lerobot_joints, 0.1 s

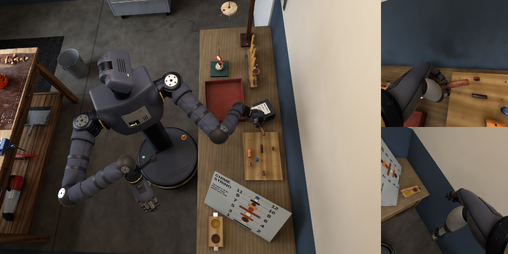R joints 93 31 -68 116 -115 105 -104, 497 -73 1263, 0 0 -100, 100 0 0, 96, tips 15 -12 123, 21 106 124, 4 106 125, -13 107 122, -28 104 102. L joints 83 13 133 108 -12 -52 -67, 328 617 912, 42 1 -91, 2 -100 0, 6, tips 16 -32 124, 15 -60 125, 7 -45 63, -10 -43 56, -22 -42 51. Torso joints 823. Camera 783 125 2424, -39 7 -92, 43 90 -12
{"right_j1.pos": 93.1, "right_j2.pos": 30.6, "right_j3.pos": -67.7, "right_j4.pos": 115.7, "right_j5.pos": -115.0, "right_j6.pos": 104.9, "right_j7.pos": -104.0, "right_grip.pos": 100, "right_thumb_x.pos": 14.9, "right_thumb_y.pos": -12.0, "right_thumb_z.pos": 123.1, "right_index_x.pos": 21.1, "right_index_y.pos": 105.6, "right_index_z.pos": 124.2, "right_middle_x.pos": 3.9, "right_middle_y.pos": 106.2, "right_middle_z.pos": 125.3, "right_ring_x.pos": -12.5, "right_ring_y.pos": 106.7, "right_ring_z.pos": 121.6, "right_little_x.pos": -28.1, "right_little_y.pos": 104.4, "right_little_z.pos": 102.2, "left_j1.pos": 82.9, "left_j2.pos": 12.9, "left_j3.pos": 132.8, "left_j4.pos": 108.3, "left_j5.pos": -11.5, "left_j6.pos": -51.8, "left_j7.pos": -67.0, "left_grip.pos": 6, "left_thumb_x.pos": 16.1, "left_thumb_y.pos": -32.3, "left_thumb_z.pos": 123.9, "left_index_x.pos": 15.5, "left_index_y.pos": -60.4, "left_index_z.pos": 125.4, "left_middle_x.pos": 6.7, "left_middle_y.pos": -45.3, "left_middle_z.pos": 63.3, "left_ring_x.pos": -10.0, "left_ring_y.pos": -42.7, "left_ring_z.pos": 56.2, "left_little_x.pos": -21.8, "left_little_y.pos": -41.8, "left_little_z.pos": 50.7, "t1.pos": 822.7}

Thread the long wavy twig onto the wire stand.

{"right_j1.pos": 93.2, "right_j2.pos": 30.5, "right_j3.pos": -67.6, "right_j4.pos": 115.7, "right_j5.pos": -115.0, "right_j6.pos": 105.0, "right_j7.pos": -104.0, "right_grip.pos": 100, "right_thumb_x.pos": 14.9, "right_thumb_y.pos": -12.0, "right_thumb_z.pos": 123.1, "right_index_x.pos": 21.1, "right_index_y.pos": 105.6, "right_index_z.pos": 124.2, "right_middle_x.pos": 3.9, "right_middle_y.pos": 106.2, "right_middle_z.pos": 125.3, "right_ring_x.pos": -12.6, "right_ring_y.pos": 106.7, "right_ring_z.pos": 121.6, "right_little_x.pos": -28.2, "right_little_y.pos": 104.3, "right_little_z.pos": 102.2, "left_j1.pos": 82.9, "left_j2.pos": 15.6, "left_j3.pos": 130.6, "left_j4.pos": 114.9, "left_j5.pos": -13.2, "left_j6.pos": -59.2, "left_j7.pos": -66.4, "left_grip.pos": 0, "left_thumb_x.pos": 16.5, "left_thumb_y.pos": -47.5, "left_thumb_z.pos": 118.9, "left_index_x.pos": 18.1, "left_index_y.pos": -44.3, "left_index_z.pos": 119.7, "left_middle_x.pos": 6.6, "left_middle_y.pos": -45.0, "left_middle_z.pos": 62.6, "left_ring_x.pos": -10.1, "left_ring_y.pos": -42.9, "left_ring_z.pos": 56.2, "left_little_x.pos": -21.4, "left_little_y.pos": -41.6, "left_little_z.pos": 50.8, "t1.pos": 822.0}
